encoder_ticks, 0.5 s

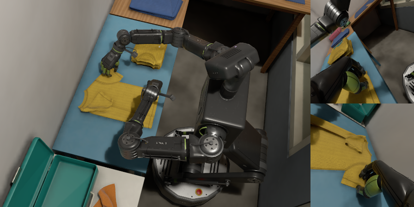R joints 56 38 -49 73 81 -67 -37, 578 -201 796, 0 1 -100, 53 85 1, 23, tips 15 26 124, 21 64 125, 4 65 125, -12 64 122, -28 67 109. L joints 81 12 -102 108 69 -42 12, 314 -134 796, 1 -3 -100, 1 100 -3, 21, tips 15 -28 124, 21 -63 126, 4 -65 125, -12 -66 121, -28 -67 109. Torso joints 340. Base. Camera 238 673 2234, 4 -46 -89, -97 -22 7
2681,2477,1486,2883,2974,1282,1625,23,15,26,124,21,64,125,4,65,125,-12,64,122,-28,67,109,2967,2184,890,3279,2833,1575,2183,21,15,-28,124,21,-63,126,4,-65,125,-12,-66,121,-28,-67,109,340,0,0,2048

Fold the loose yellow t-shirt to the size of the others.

2685,2459,1483,2867,2968,1287,1624,6,15,35,125,21,54,125,4,55,125,-12,52,122,-28,57,109,2966,2199,887,3290,2832,1577,2178,3,15,-36,124,21,-51,126,4,-55,125,-12,-57,121,-28,-57,109,340,0,0,2048
